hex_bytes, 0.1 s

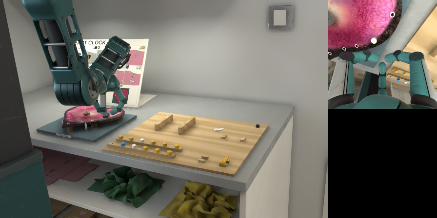R -214 392 1132, 0 100 0, 83 0 -56, 15, tips 0 -17 136, 13 8 135, -13 7 135. Base. Camera 1314, -2 32 95, 100 7 0

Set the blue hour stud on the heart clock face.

7618ED7FA7F880680FDC4800800800800800800800800800800800800
